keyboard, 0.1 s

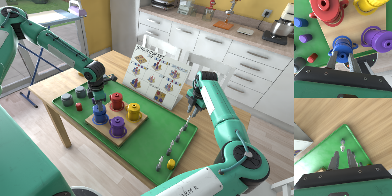R 289 568 539, 0 100 0, 48 0 -88, 24. L -185 591 562, 0 100 -1, 46 -1 -89, 34. Base. Camera 721, 7 67 74, 99 -10 0

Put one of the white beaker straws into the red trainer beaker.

L> q12
